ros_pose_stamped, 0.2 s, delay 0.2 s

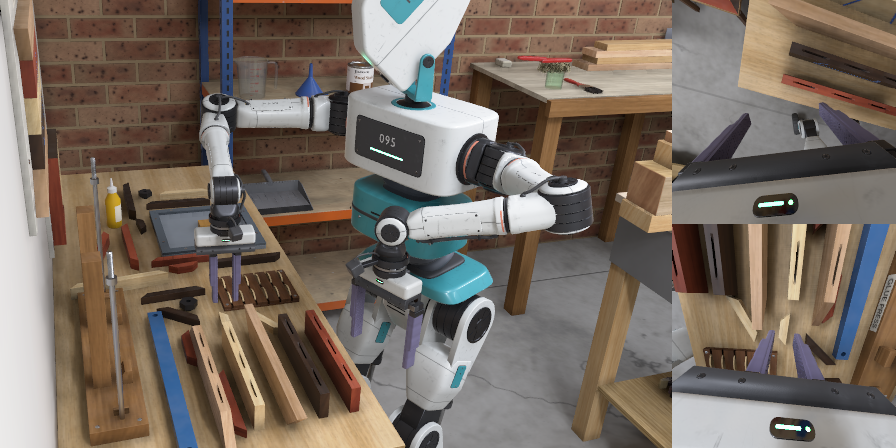R 474 -164 87, 0 0 -100, 88 -48 0, 34. L 400 250 138, 0 0 -100, 0 -100 0, 128. Base. Camera 1347 1035 957, -65 -64 -42, -72 69 6
right_pose: {position: {x: 0.4743, y: -0.1642, z: 0.0872}, orientation: {x: 0.861, y: 0.508, z: 0.001, w: 0.001}}
right_gripper: {position: 0.0345}
left_pose: {position: {x: 0.3997, y: 0.2502, z: 0.1380}, orientation: {x: 1.000, y: 0.001, z: 0.000, w: 0.000}}
left_gripper: {position: 0.1280}
base: {forward: 0.0000, left: 0.0000, turn_left: 0.000}

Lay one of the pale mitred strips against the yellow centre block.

right_pose: {position: {x: 0.4735, y: -0.1656, z: 0.0376}, orientation: {x: 0.858, y: 0.513, z: 0.001, w: 0.001}}
base: {forward: -0.0001, left: 0.0000, turn_left: 0.000}
